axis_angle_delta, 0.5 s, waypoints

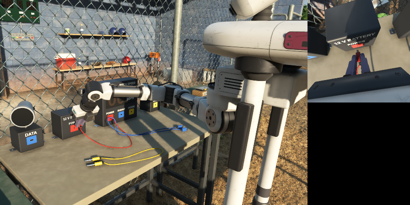R 864 175 81, 57 -1 -82, 0 -100 0, 12. Base. Camera -82 725 500, 64 -72 -28, -74 -67 4

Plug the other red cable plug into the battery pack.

position: 2.3 -0.1 -2.6; rotation: 0.96 0.12 0.24 0.3; gripper: 0.0
base: 0.0 0.0 0.0
